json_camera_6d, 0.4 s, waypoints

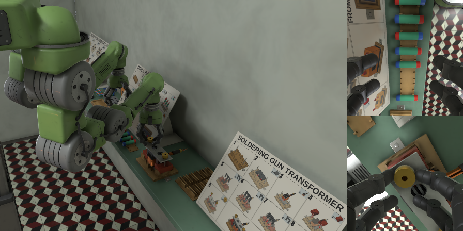R -97 104 1247, -6 88 46, 100 6 3, 23, tips 19 -19 147, 18 20 147, -18 17 147, -18 -17 146. L -261 -58 1434, -6 88 47, -86 20 -48, 66, tips 18 41 146, 18 -41 146, -18 -41 146, -18 41 147. Base. Camera 787, 6 -88 -47
{"right": {"position": [-0.097, 0.104, 1.247], "rotation": [0.000, -0.465, 0.885, 0.998, 0.056, 0.030], "gripper": 0.023, "thumb": [0.019, -0.019, 0.147], "index": [0.018, 0.020, 0.147], "middle": [-0.018, 0.017, 0.147], "ring": [-0.018, -0.017, 0.146]}, "left": {"position": [-0.261, -0.058, 1.434], "rotation": [0.515, 0.429, -0.742, -0.855, 0.199, -0.479], "gripper": 0.066, "thumb": [0.018, 0.041, 0.146], "index": [0.018, -0.041, 0.146], "middle": [-0.018, -0.041, 0.146], "ring": [-0.018, 0.041, 0.147]}, "base": [0.000, 0.000, 0.000]}

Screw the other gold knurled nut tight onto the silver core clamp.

{"right": {"position": [-0.109, 0.101, 1.251], "rotation": [0.686, -0.300, 0.663, 0.725, 0.362, -0.586], "gripper": 0.004, "thumb": [0.019, 0.013, 0.129], "index": [0.018, -0.023, 0.120], "middle": [-0.018, -0.024, 0.121], "ring": [-0.018, 0.023, 0.121]}, "left": {"position": [-0.261, -0.058, 1.433], "rotation": [0.515, 0.430, -0.741, -0.855, 0.199, -0.479], "gripper": 0.066, "thumb": [0.018, 0.041, 0.146], "index": [0.018, -0.041, 0.146], "middle": [-0.018, -0.041, 0.146], "ring": [-0.018, 0.041, 0.147]}, "base": [0.000, 0.000, 0.000]}
